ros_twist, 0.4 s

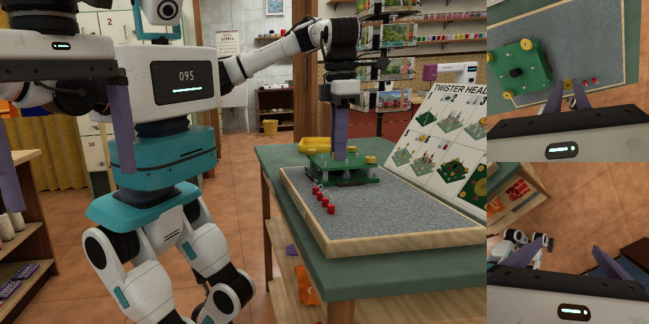R 330 -386 219, 0 0 -100, 0 -100 0, 128. L 480 129 140, -1 0 -100, 54 -84 -1, 26. Base. Camera 707 -564 333, -56 78 -28, 82 57 -6

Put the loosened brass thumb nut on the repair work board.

right_twist: {linear: {x: 0.000, y: 0.000, z: 0.000}, angular: {x: 0.00, y: 0.00, z: 0.00}}
right_gripper: {position: 0.128}
left_twist: {linear: {x: 0.084, y: -0.096, z: -0.008}, angular: {x: 0.00, y: 0.00, z: -2.14}}
left_gripper: {position: 0.000}
cmd_vel: {linear: {x: 0.000, y: 0.000}, angular: {z: 0.000}}
